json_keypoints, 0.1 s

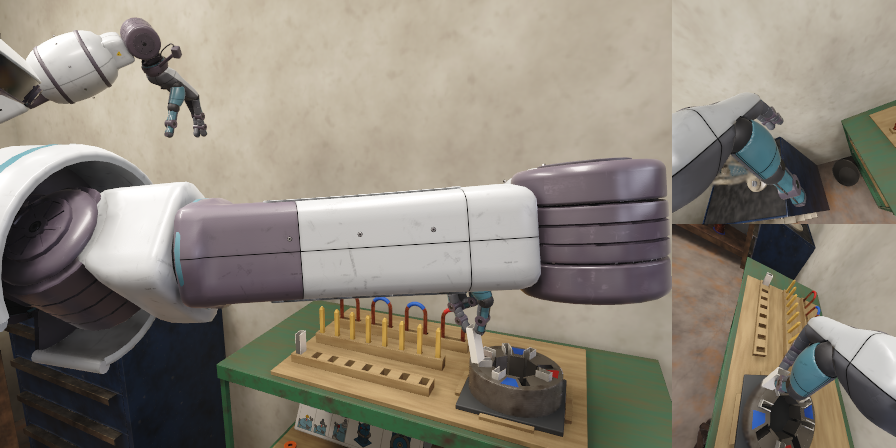R 586 -594 188, -4 -15 -99, 57 81 -15, 2, tips 22 42 153, 24 72 155, 9 56 78. L 771 179 593, 0 0 -100, -100 0 0, 119, tips 21 14 152, 30 -130 154, 6 -130 154. Base. Camera -310 -597 582, 93 30 -20, 30 -95 -3
{"right": {"points": [591.7, -575.5, 306.6, 580.1, -602.6, 189.8, 592.7, -584.8, 186.5], "thumb": [21.6, 41.6, 152.9], "index": [24.1, 72.1, 155.0], "middle": [8.6, 56.1, 78.4]}, "left": {"points": [770.2, 179.4, 712.7, 701.1, 179.4, 592.5, 840.1, 179.5, 592.8], "thumb": [21.5, 13.6, 151.9], "index": [29.9, -129.6, 153.6], "middle": [5.8, -130.1, 154.5]}, "base": [0.0, 0.0, 0.000]}

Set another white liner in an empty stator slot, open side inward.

{"right": {"points": [586.9, -612.9, 308.1, 577.1, -643.6, 192.1, 582.7, -624.8, 188.3], "thumb": [22.4, 49.0, 150.4], "index": [25.0, 63.5, 152.3], "middle": [8.5, 56.1, 78.3]}, "left": {"points": [771.3, 179.7, 712.1, 701.9, 179.6, 592.0, 840.9, 179.7, 592.2]}, "base": [0.1, 0.0, 0.000]}
